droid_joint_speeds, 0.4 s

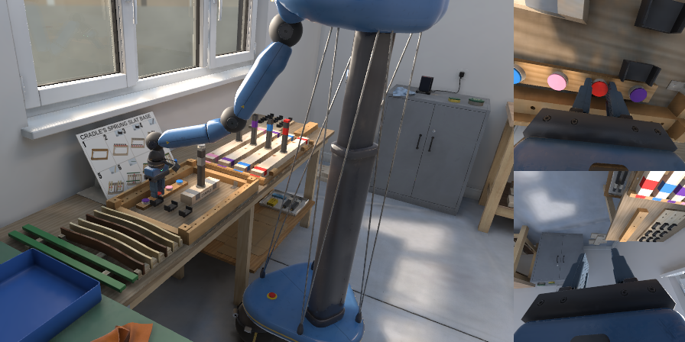R joints 40 1 140 0 -106 1, 386 -473 363, 44 -38 -81, 65 76 0, 44. L joints 54 20 55 0 -76 -24, 348 586 15, -1 0 -100, -49 87 0, 29. Torso joints 790. Base. Camera -1047 1047 790, 76 -51 -41, -53 -84 7

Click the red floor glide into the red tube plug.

[0.00, 0.00, 0.00, 0.00, 0.00, 0.00, 0.54, 0.00, -0.01, 0.04, 0.00, -0.03, 0.00, 1.00, 0.000, 0.000, 0.000, 0.000]
